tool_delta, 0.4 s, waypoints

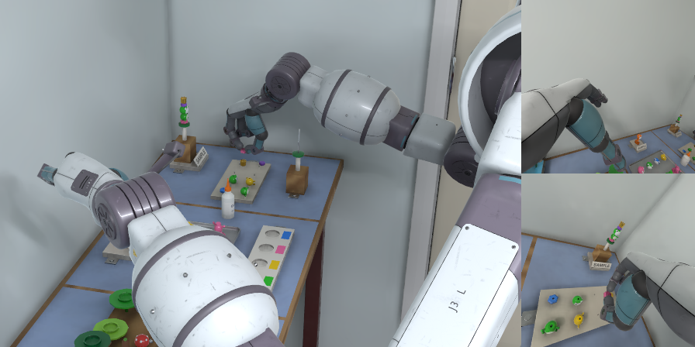R -22 890 1891, -1 100 1, -67 -2 74, 2, tips 25 40 134, 28 72 136, 9 55 80. L -232 633 1187, 6 63 77, 90 29 -31, 119, tips 21 13 152, 30 -130 154, 6 -130 154. Base. Camera 1762, 1 45 89, 100 -2 0

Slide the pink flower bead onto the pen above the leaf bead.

R478458423500500483498t501510496i501491495m500500500 L500500500500500500500 B500500500
